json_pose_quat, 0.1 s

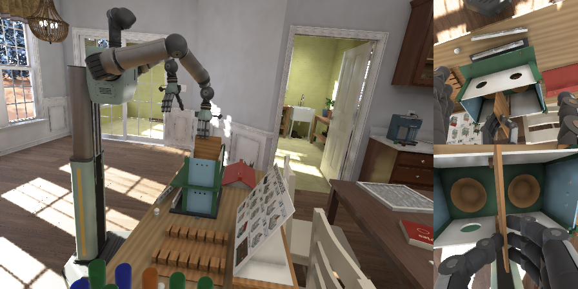R 556 -97 395, -1 -12 -99, -15 -98 12, 0, tips 0 -10 144, 23 8 146, 0 7 146, -23 7 146. L 378 21 516, 13 -9 -99, 53 85 -1, 126, tips 0 76 145, 23 -74 147, 0 -74 147, -23 -74 147. Base. Camera 527 -1390 709, 8 96 -27, 99 -6 9
{"right": {"position": [0.556, -0.097, 0.395], "rotation": [0.060, 0.995, -0.077, -0.002], "gripper": 0.000, "thumb": [0.000, -0.010, 0.144], "index": [0.023, 0.008, 0.146], "middle": [0.000, 0.007, 0.146], "ring": [-0.023, 0.007, 0.146]}, "left": {"position": [0.378, 0.021, 0.516], "rotation": [0.074, 0.273, 0.959, -0.024], "gripper": 0.126, "thumb": [0.000, 0.076, 0.145], "index": [0.023, -0.074, 0.147], "middle": [0.000, -0.074, 0.147], "ring": [-0.023, -0.074, 0.147]}, "base": [0.000, 0.000, 0.000]}

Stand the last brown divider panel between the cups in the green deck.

{"right": {"position": [0.555, -0.099, 0.353], "rotation": [0.059, 0.995, -0.077, -0.001], "thumb": [0.000, 0.014, 0.131], "index": [0.023, -0.006, 0.139], "middle": [0.000, -0.007, 0.140], "ring": [-0.023, -0.007, 0.140]}, "left": {"rotation": [0.073, 0.273, 0.959, -0.024], "thumb": [0.000, 0.075, 0.145], "middle": [0.000, -0.073, 0.147], "ring": [-0.023, -0.073, 0.147]}}
